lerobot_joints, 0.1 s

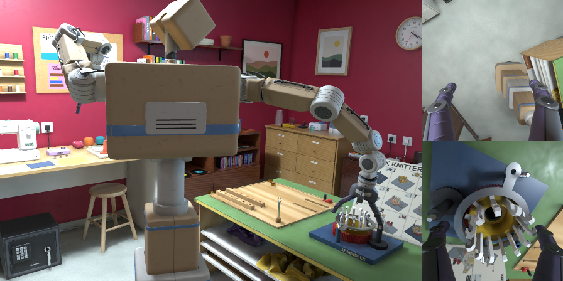R joints 94 138 -143 60 -37 31 -16, -169 -660 870, 21 -1 -98, 74 66 15, 126, tips 0 -83 141, 0 82 142. L joints 128 19 -125 71 -84 40 -137, 453 279 1205, 0 0 -100, 0 -100 0, 126, tips 0 75 146, 0 -74 147. Torso joints 618. Base. Camera -1194 162 1380, 95 -25 -19, -25 -97 2
{"right_j1.pos": 94.2, "right_j2.pos": 138.1, "right_j3.pos": -142.8, "right_j4.pos": 60.3, "right_j5.pos": -36.8, "right_j6.pos": 30.6, "right_j7.pos": -16.4, "right_grip.pos": 100, "right_thumb_x.pos": 0.0, "right_thumb_y.pos": -83.1, "right_thumb_z.pos": 141.3, "right_index_x.pos": 0.0, "right_index_y.pos": 82.3, "right_index_z.pos": 141.8, "left_j1.pos": 128.4, "left_j2.pos": 19.4, "left_j3.pos": -125.2, "left_j4.pos": 71.4, "left_j5.pos": -83.8, "left_j6.pos": 40.1, "left_j7.pos": -137.2, "left_grip.pos": 100, "left_thumb_x.pos": 0.0, "left_thumb_y.pos": 74.6, "left_thumb_z.pos": 146.0, "left_index_x.pos": 0.0, "left_index_y.pos": -74.1, "left_index_z.pos": 146.5, "t1.pos": 618.2, "forward.pos": 0.0, "left.pos": 0.0, "turn_left.pos": 0.0}

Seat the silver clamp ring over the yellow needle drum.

{"right_j1.pos": 93.3, "right_j2.pos": 136.7, "right_j3.pos": -142.1, "right_j4.pos": 63.3, "right_j5.pos": -38.2, "right_j6.pos": 25.4, "right_j7.pos": -14.0, "right_grip.pos": 100, "right_thumb_x.pos": 0.0, "right_thumb_y.pos": -83.0, "right_thumb_z.pos": 141.4, "right_index_x.pos": 0.0, "right_index_y.pos": 81.8, "right_index_z.pos": 141.8, "left_j1.pos": 128.4, "left_j2.pos": 19.4, "left_j3.pos": -125.2, "left_j4.pos": 71.4, "left_j5.pos": -83.8, "left_j6.pos": 40.1, "left_j7.pos": -137.2, "left_grip.pos": 100, "left_thumb_x.pos": 0.0, "left_thumb_y.pos": 74.6, "left_thumb_z.pos": 146.0, "left_index_x.pos": 0.0, "left_index_y.pos": -74.1, "left_index_z.pos": 146.5, "t1.pos": 618.2, "forward.pos": 0.1, "left.pos": -0.1, "turn_left.pos": 0.0}
